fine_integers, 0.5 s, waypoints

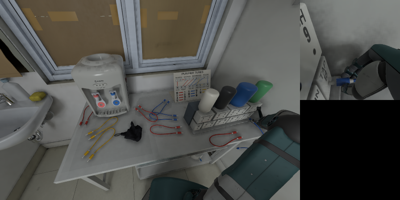R 619 -464 789, 66 11 -75, 6 -99 -9, 6, tips 11 34 124, 23 55 126, 4 56 126. Base. Camera 22 190 1397, 73 15 -66, 20 -98 0
61874,-46440,78901,-28398,-291,-10685,594,1055,3446,12367,2272,5501,12647,376,5578,12573,0,0,0

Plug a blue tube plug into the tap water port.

62485,-46252,78823,-28373,-309,-10634,0,1642,4983,11913,2036,4123,12107,436,4898,12248,-22,0,-15
